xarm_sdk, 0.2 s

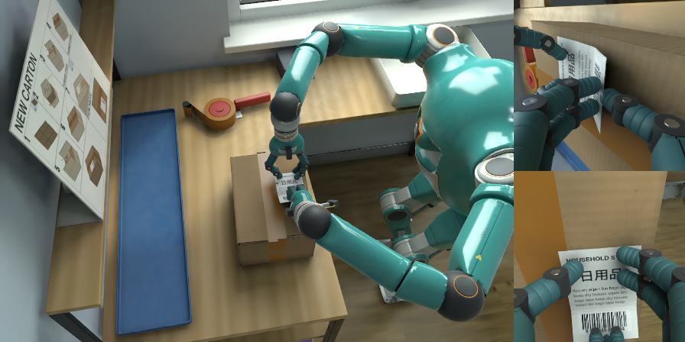R 549 48 153, -5 12 -99, -100 -3 4, 29, tips 0 -23 145, 12 23 147, -12 23 147. L 543 142 162, 5 -69 -72, -4 72 -70, 0, tips 0 9 145, 12 -7 146, -12 -7 147. Base. Camera 682 743 1144, -4 -58 -81, -100 10 -2
right.set_servo_cartesian([548.6, 47.8, 152.7, 177.6, 7.0, -88.8])
right.set_gripper_position(194)
right.move_thumb(0.0, -22.9, 145.0)
right.move_index(11.5, 22.9, 146.6)
right.move_middle(-11.5, 23.2, 146.8)
left.set_servo_cartesian([542.8, 142.0, 161.7, -136.0, 0.3, -176.4])
left.set_gripper_position(0)
left.move_thumb(0.0, 9.2, 145.1)
left.move_index(11.5, -6.6, 146.1)
left.move_middle(-11.5, -6.7, 146.9)
base.move(0.0, 0.0, 0.0)

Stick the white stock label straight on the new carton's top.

right.set_servo_cartesian([547.9, 62.3, 154.7, 177.0, 7.0, -88.9])
right.set_gripper_position(207)
right.move_thumb(0.0, -24.8, 146.0)
right.move_index(11.5, 23.1, 146.2)
right.move_middle(-11.5, 23.4, 146.4)
left.set_servo_cartesian([543.3, 142.2, 161.8, -136.0, 0.3, -176.4])
left.move_thumb(0.0, 6.8, 144.1)
left.move_index(11.5, -5.0, 145.4)
left.move_middle(-11.5, -4.3, 145.6)
